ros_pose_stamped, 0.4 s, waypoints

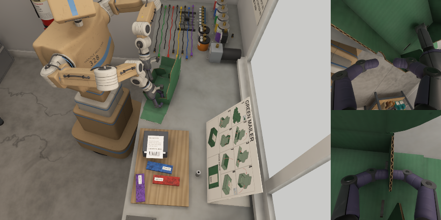R 514 -94 1, 57 5 -82, 7 -100 -1, 0, tips 0 -2 126, 0 13 127. L 391 -21 55, 18 -37 -91, 71 -59 38, 24, tips 0 21 130, 0 -20 131. Base. Camera 738 -817 1101, -15 52 -84, 95 30 2
right_pose: {position: {x: 0.5143, y: -0.0940, z: 0.0013}, orientation: {x: -0.953, y: -0.033, z: -0.302, w: 0.017}}
right_gripper: {position: 0.0000}
right_thumb: {thumb_x: 0.0000, thumb_y: -0.0022, thumb_z: 0.1265}
right_index: {index_x: 0.0000, index_y: 0.0132, index_z: 0.1270}
left_pose: {position: {x: 0.3909, y: -0.0213, z: 0.0549}, orientation: {x: 0.892, y: 0.401, z: 0.008, w: 0.211}}
left_gripper: {position: 0.0241}
left_thumb: {thumb_x: 0.0000, thumb_y: 0.0205, thumb_z: 0.1301}
left_index: {index_x: 0.0000, index_y: -0.0201, index_z: 0.1306}
base: {forward: 0.0000, left: 0.0000, turn_left: 0.000}

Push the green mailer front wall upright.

right_pose: {position: {x: 0.5131, y: -0.0951, z: -0.0087}, orientation: {x: -0.944, y: -0.055, z: -0.323, w: 0.027}}
right_thumb: {thumb_x: 0.0000, thumb_y: 0.0067, thumb_z: 0.1206}
right_index: {index_x: 0.0000, index_y: -0.0042, index_z: 0.1190}
left_pose: {position: {x: 0.4217, y: -0.0217, z: 0.0470}, orientation: {x: 0.891, y: 0.401, z: 0.007, w: 0.214}}
left_gripper: {position: 0.0242}
left_thumb: {thumb_x: 0.0000, thumb_y: 0.0212, thumb_z: 0.1298}
left_index: {index_x: 0.0000, index_y: -0.0199, index_z: 0.1305}
base: {forward: 0.0000, left: 0.0000, turn_left: -0.001}
